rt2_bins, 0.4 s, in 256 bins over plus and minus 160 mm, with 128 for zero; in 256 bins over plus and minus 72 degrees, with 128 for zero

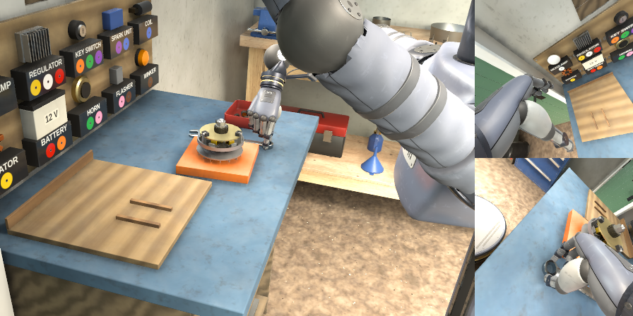R 414 -287 16, 0 0 -100, 11 99 0, 13, tips 13 28 125, 15 68 126, 7 45 63, -10 43 56, -22 42 51. L 579 120 443, 0 0 -100, -100 -9 0, 96, tips 15 12 123, 21 -106 124, 4 -106 125, -13 -107 122, -28 -104 102. Base. Camera 331 877 570, 12 -88 -46, -98 -17 6

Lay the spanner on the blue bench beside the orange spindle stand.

0 128 128 147 128 128 128 180 129 119 128 128 135 128 128 127 132 128 127 131 128 127 131 128 128 128 128 128 128 0 128 128 128 128 128 128 128 128 128 128 128 128 128 128 128 128 128 128
